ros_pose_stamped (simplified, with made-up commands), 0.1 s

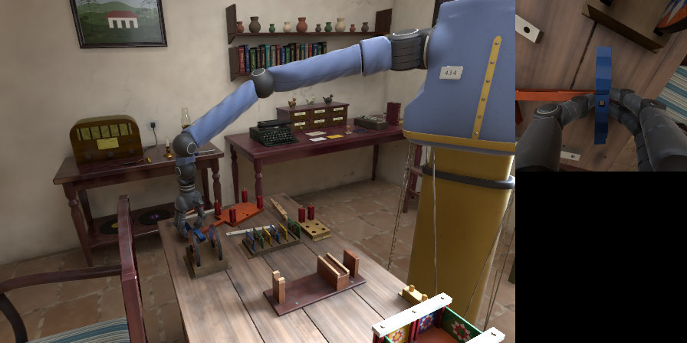R 790 -741 36, 4 -1 -100, 100 -2 4, 15, tips 0 -19 175, 15 18 178, -15 19 177. Base. Camera 1353 223 676, -66 -67 -34, -70 71 -4
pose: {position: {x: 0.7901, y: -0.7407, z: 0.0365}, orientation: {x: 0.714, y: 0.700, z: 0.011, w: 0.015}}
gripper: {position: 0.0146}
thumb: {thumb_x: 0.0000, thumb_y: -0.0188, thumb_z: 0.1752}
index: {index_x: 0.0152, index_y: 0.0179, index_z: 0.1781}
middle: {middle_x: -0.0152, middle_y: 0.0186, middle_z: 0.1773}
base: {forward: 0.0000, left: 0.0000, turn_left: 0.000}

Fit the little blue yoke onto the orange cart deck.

pose: {position: {x: 0.7879, y: -0.7394, z: 0.0261}, orientation: {x: 0.714, y: 0.700, z: 0.012, w: 0.015}}
gripper: {position: 0.0006}
thumb: {thumb_x: 0.0000, thumb_y: 0.0035, thumb_z: 0.1657}
index: {index_x: 0.0152, index_y: -0.0022, index_z: 0.1701}
middle: {middle_x: -0.0152, middle_y: -0.0004, middle_z: 0.1697}
